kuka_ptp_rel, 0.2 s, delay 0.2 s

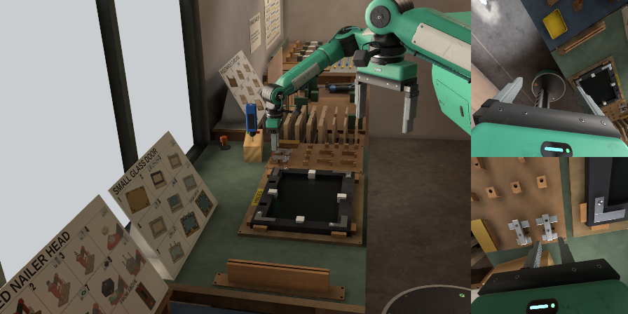R joints 80 53 -104 81 -93 66 -137, 629 -411 70, 0 1 -100, 25 97 0, 35. L joints 118 74 -92 111 -72 111 -106, 463 420 466, -1 0 -100, 56 -83 0, 110. Torso joints 730. Base. Camera 746 1369 821, 2 -91 -41, -100 0 -6

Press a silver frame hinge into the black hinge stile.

R: PTP_REL {A1 -1.27, A2 -0.62, A3 -0.09, A4 -1.20, A5 -0.23, A6 -1.22, A7 -0.36}
L: PTP_REL {A1 0.03, A2 0.05, A3 0.02, A4 0.06, A5 0.02, A6 0.02, A7 0.02}
